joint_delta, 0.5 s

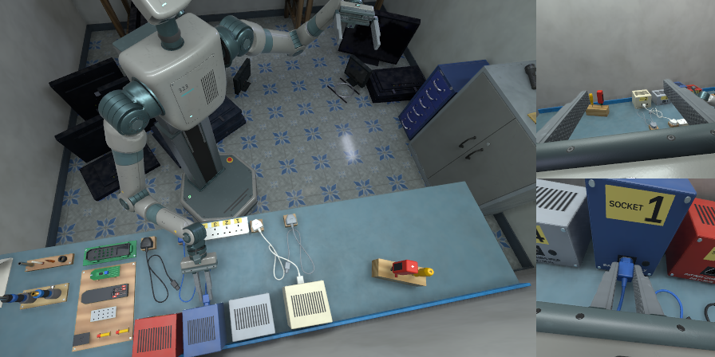R joints -5 24 -3 115 -20 -70 -127, 562 -485 54, 65 -53 -54, -63 -78 0, 25. L joints 0 55 56 111 -55 80 -24, 436 488 549, 63 -77 -7, -76 -64 11, 128. Torso joints 823. Base. Camera 718 -341 1150, -26 33 -91, 75 66 3

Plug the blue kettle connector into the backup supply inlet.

R514508502478509512500475 L501501498500499498500500 B500500500
